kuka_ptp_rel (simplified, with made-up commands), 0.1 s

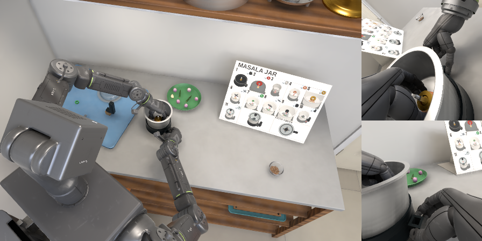R joints 29 5 -64 75 -11 -40 109, 525 131 24, 18 68 -71, 97 -25 0, 16, tips 13 23 104, 20 52 105, 5 52 105, -8 36 47, -18 35 43. L joints 76 48 -112 83 105 -24 -33, 543 209 51, 0 3 -100, -58 82 2, 33, tips 12 -17 105, 20 -63 106, 5 -62 105, -8 -36 47, -18 -35 42. Torso joints 797. Base. Camera 43 -269 1082, 45 31 -83, 62 -78 5

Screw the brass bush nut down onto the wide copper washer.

R: GRIP(1.2)
L: PTP_REL {A1 -2.63, A2 1.23, A3 4.00, A4 1.66, A5 -13.93, A6 -3.01, A7 15.49}
L: GRIP(34.5)
L: SET_middle({middle_x 0.0, middle_y 1.1, middle_z 0.1})
